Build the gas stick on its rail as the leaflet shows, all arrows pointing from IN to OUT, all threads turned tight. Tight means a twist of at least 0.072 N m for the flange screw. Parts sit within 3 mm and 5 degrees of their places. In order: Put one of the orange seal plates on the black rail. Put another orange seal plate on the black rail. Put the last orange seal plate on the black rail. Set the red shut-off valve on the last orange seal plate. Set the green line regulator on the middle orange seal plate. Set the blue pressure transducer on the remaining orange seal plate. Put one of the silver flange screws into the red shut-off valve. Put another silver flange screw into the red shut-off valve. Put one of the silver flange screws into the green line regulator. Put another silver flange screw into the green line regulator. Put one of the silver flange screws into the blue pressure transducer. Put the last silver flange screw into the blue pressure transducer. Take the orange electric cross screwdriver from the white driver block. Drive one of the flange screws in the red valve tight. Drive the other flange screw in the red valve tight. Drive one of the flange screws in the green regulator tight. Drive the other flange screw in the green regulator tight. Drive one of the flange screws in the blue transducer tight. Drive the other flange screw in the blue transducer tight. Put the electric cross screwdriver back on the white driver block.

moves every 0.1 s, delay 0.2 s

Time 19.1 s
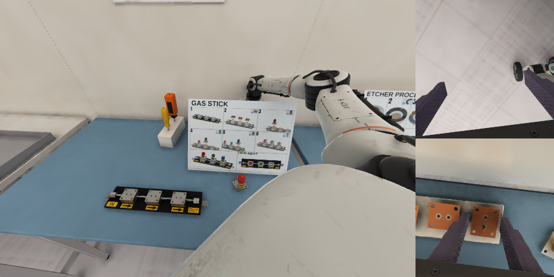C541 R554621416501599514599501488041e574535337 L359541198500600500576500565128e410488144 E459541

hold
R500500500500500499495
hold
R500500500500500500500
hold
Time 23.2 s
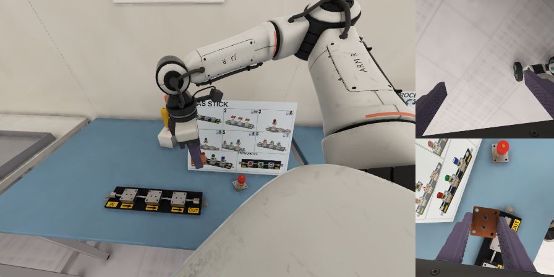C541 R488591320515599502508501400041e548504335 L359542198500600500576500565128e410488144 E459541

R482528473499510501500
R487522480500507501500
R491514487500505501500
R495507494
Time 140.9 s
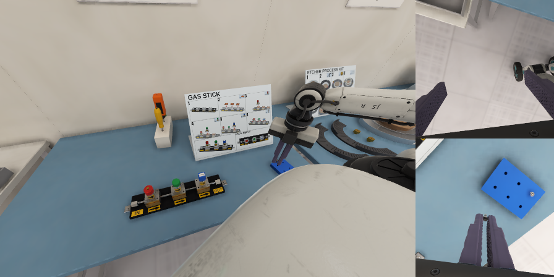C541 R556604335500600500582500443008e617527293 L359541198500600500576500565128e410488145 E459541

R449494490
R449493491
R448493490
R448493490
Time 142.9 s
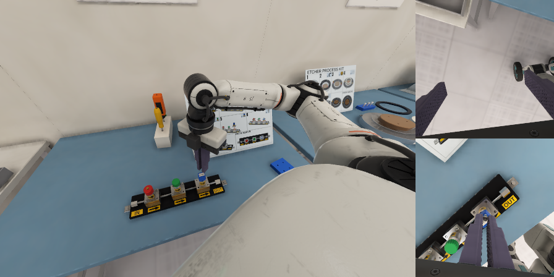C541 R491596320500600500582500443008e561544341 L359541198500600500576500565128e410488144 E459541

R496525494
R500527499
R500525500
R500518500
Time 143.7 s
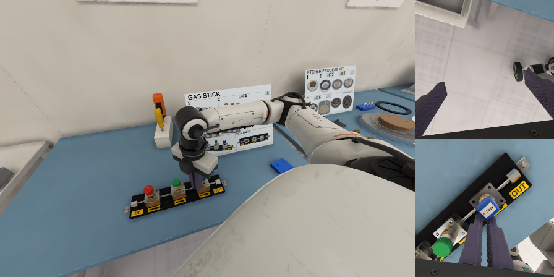C541 R488612315500600500582500443008e558551340 L359541198500600500576500565128e410488144 E459541

hold
hold
R500501500
R500502500500499500511
R500502500
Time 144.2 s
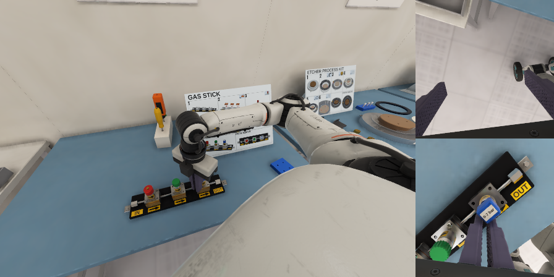C541 R488614315500600500582500443008e558552340 L359541198500600500576500565128e410488144 E459541

R499501500500500500500
R499500500
hold
hold
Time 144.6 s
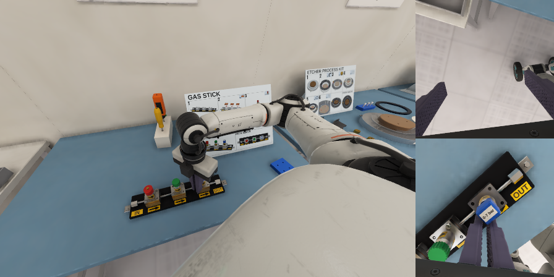C541 R487614314500600500582500443019e558552340 L359541198500600500576500565128e410488144 E459541

R501498500
R501490500
R500480500
R500471500
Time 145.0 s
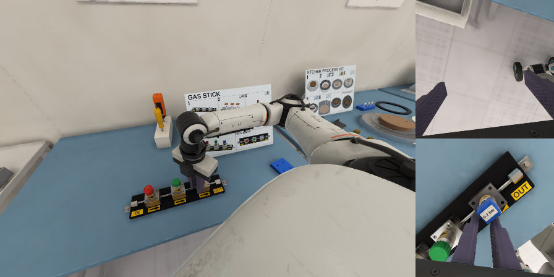C541 R488611315500600500582500443019e558551340 L359541198500600500576500565128e410488144 E459541

R502466501
R512468508
R525475515
R536488521
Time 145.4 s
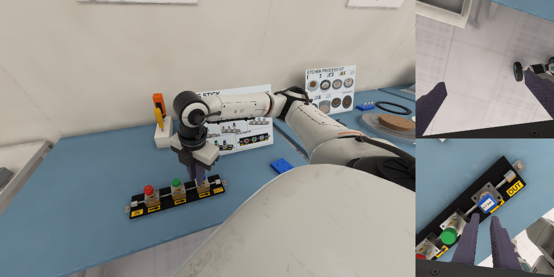C541 R490599316500600500582500443019e560545341 L359542198500600500576500565128e410488144 E459541

R541500525
R544506525
R545508523
R545509520
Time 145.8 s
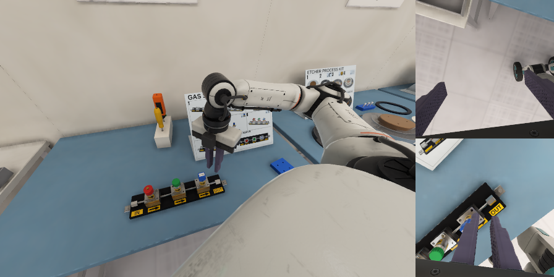C541 R507597326499600500582500443019e582542333 L359541198500600500576500565128e410488144 E459541

R546509518
R547509516
R548509514
R549508511e532485460
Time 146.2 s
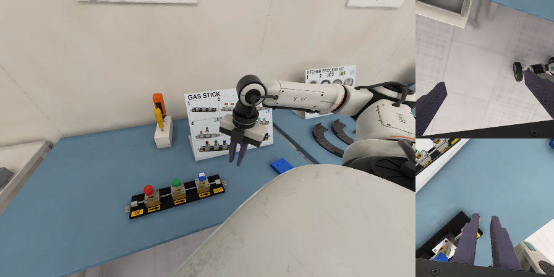C541 R528601334499600499582500443019e602536318 L359541198500600500576500565128e410488144 E459541

R549508509
R549509507
R550509505
R550509504
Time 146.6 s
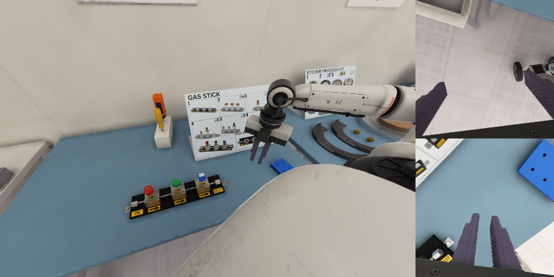C541 R550605338499600500582500443019e614529299 L359542198500600500576500565128e410488144 E459541

R550509502
R550509501e509493466
R549508500e507494468
R546507498e504494473
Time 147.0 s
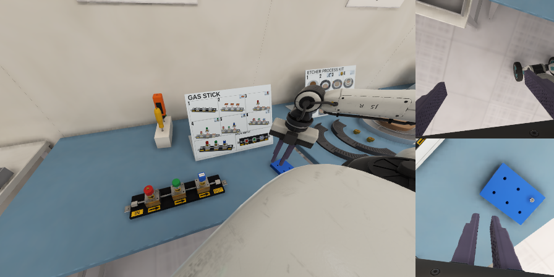C541 R575609338499600500582500443019e620524283 L359542198500600500576500565128e410488144 E459541

R541507497e503497478
R530505498
R520503499
R510502500
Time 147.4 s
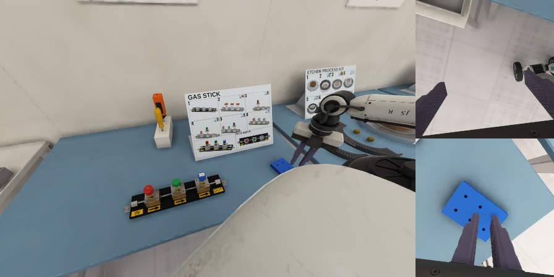C541 R591612337499600500582500443019e621522273 L359541198500600500576500565128e410488144 E459541

hold
hold
hold
R498506497
R497512494
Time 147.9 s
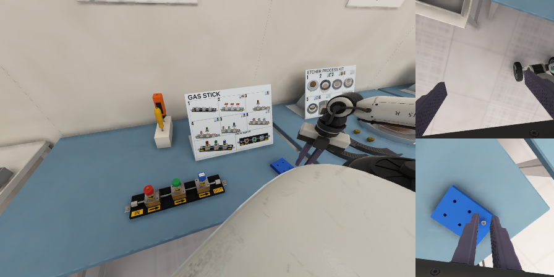C541 R592612337500600500582500443019e621522272 L359541198500600500576500565128e410488144 E459541

R497516495
R498516498
R499514499
R500510500
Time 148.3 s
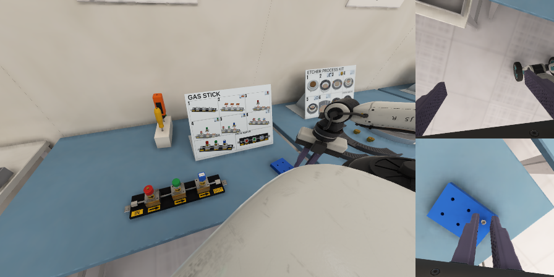C541 R591619335500600500582500443019e621522273 L359541198500600500576500565128e410488144 E459541

R500505500
hold
hold
R500500500500500500488
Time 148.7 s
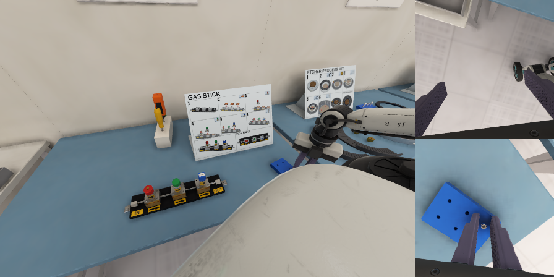C541 R591621335500600500582500443019e621523274 L359541198500600500576500565128e410488144 E459541

hold
hold
hold
hold
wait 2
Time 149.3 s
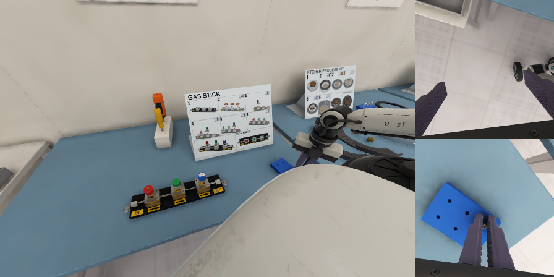C541 R591621335500600500582500443008e621523274 L359541198500600500576500565128e410488144 E459541

R500500500500500500497
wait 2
R500489500e501501494
R497478500
R484472499
R469471498
R457477497
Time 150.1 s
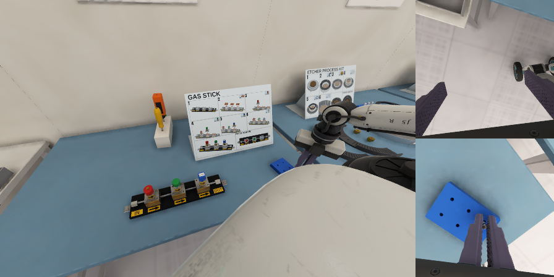C541 R590615335500600500582500443008e621522272 L359541198500600500576500565128e410488145 E459541

R450485496e498506524
R448490497
R448491497
R447493496
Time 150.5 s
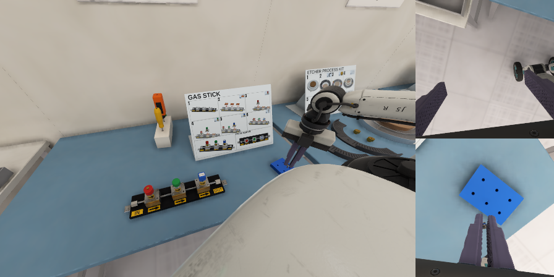C541 R567605334500600500582500443008e620523282 L359541198500600500576500565128e410488145 E459541

R447493496
R447493497
R447493497
R447494497
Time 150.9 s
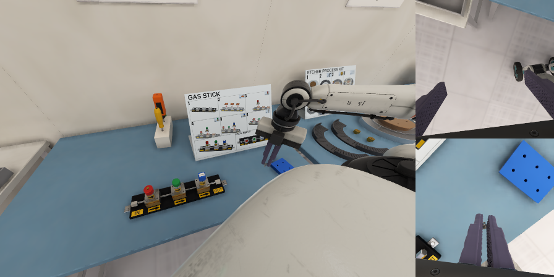C541 R544602333501600500582499443008e612529303 L359542198500600500576500565128e410488144 E459541

R447494497
R447493497
R448493497e450517539
R451493497e449512532
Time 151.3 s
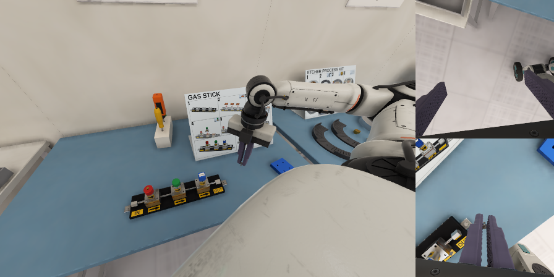C541 R520599332500600499582499443008e595539325 L359541198500600500576500565128e410488144 E459541

R456494497e452508525
R466496497
R478497498
R489499499
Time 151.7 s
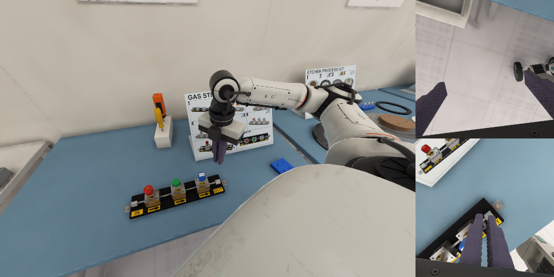C541 R503596331501600500582499443008e575542337 L359541197500600500576500565128e410488145 E459541

hold
R500500500
hold
hold
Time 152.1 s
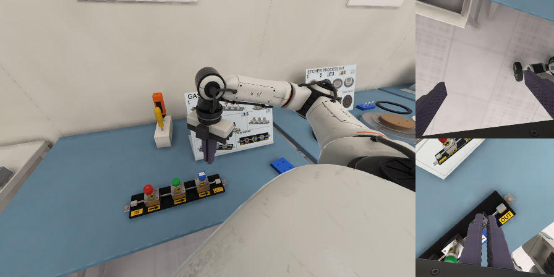C541 R499595331500600500582500443008e572543338 L359541198500600500576500565128e410488145 E459541

hold
R497505495
R494511491
R494519492
R496524494
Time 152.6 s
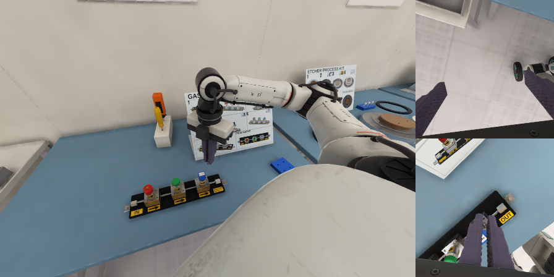C541 R498597329500600500582500443008e571544338 L359540198500600500576500565128e410488145 E459541

R498525497
R500523499
R500517500
R500511500
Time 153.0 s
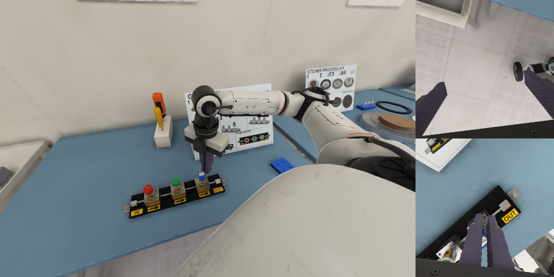C541 R496608327500600500582500443008e570548338 L359541198500600500576500565128e410488145 E459541

R500508501
R500507500
R500504500
hold
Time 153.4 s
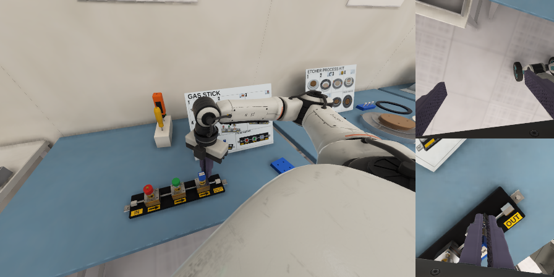C541 R496612327500600500582500443008e571549337 L359541198500600500576500565128e410488145 E459541

hold
R500502500
R500503500500500500511
hold
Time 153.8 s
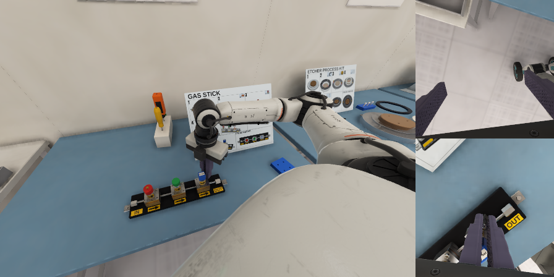C541 R496613327500600500582500443008e571549337 L359541198500600500576500565128e410488145 E459541

hold
hold
hold
hold
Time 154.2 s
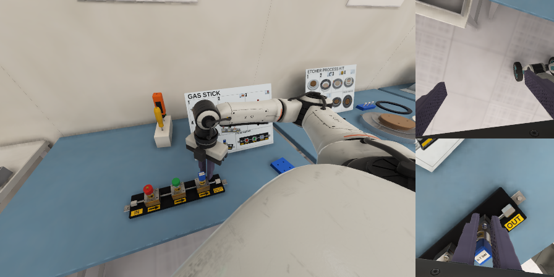C541 R496613327500600500582500443019e571549337 L359541198500600500576500565128e410488145 E459541

R501499500501500500500
R501495501503500498500
R501489502506500496500
R501481502510500493500
R502474503512500491500e471486509
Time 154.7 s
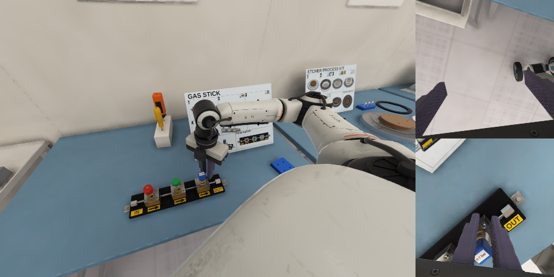C541 R497611328503600504582500443019e568549338 L359540198500600500576500565128e410488145 E459541

R501470504513499491500e470476509
R499468506512498493507e474468507
R488466510507493496500e477463504 Le499502500
R476465515502489498512e481462501
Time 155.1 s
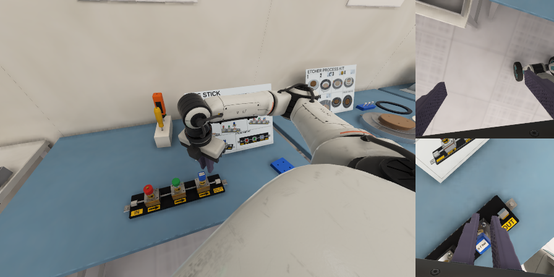C541 R497598329515596523583501445019e556539342 L359541198500600500576500565128e410488145 E459541

R466470519500489499500e478460498
R462476521500489500508e478464496
R462478525500489500500e478476496
R463479528500488501506e479488497
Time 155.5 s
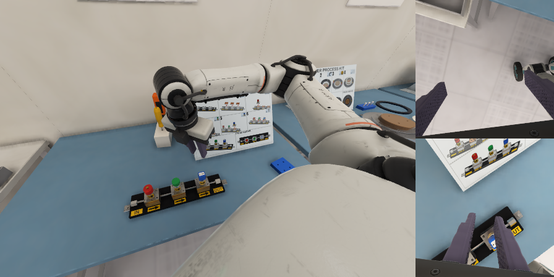C541 R485586336513595527590500457035e547522341 L359540198500600500576500565128e410488145 E459541

R466480531500488501500e482492497
R469480534500488501505
R472479537501488501500
R475479539501488501505
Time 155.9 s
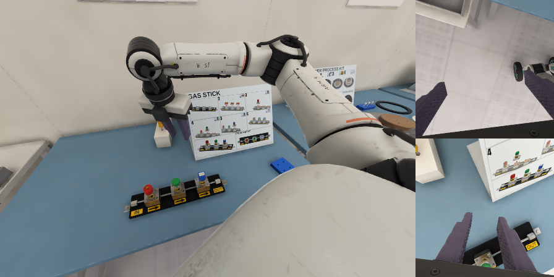C541 R470576349508596528597499474046e538518340 L359540198500600500576500565128e410488145 E459541

R478479541501489501500
R481480542501489500505
R483480543501488500500
R485481543501488501504
